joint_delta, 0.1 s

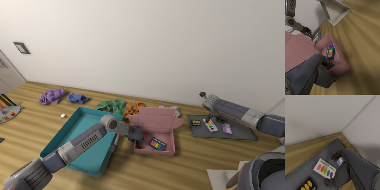R joints 68 78 -113 75 46 -75 113, 456 -538 62, 0 0 -100, 2 -100 0, 64, tips 15 7 125, 24 86 125, 6 86 125, -10 41 66, -21 39 59. L joints 27 46 -85 81 73 -59 -57, 421 -36 32, 10 -2 -100, 17 99 -1, 5, tips 12 -34 123, 23 -54 125, 7 -55 125, -10 -43 56, -22 -42 51. Torso joints 631. Base. Head -10 43. Camera 115 -17 697, 71 -13 -69, -18 -98 0

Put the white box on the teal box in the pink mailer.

R491471492463481524499499t500500500i500500500m500500500l500500500 L500500500500500500500495t501491498i499503499m499507497r500501500l500500500 B500500500 E500500
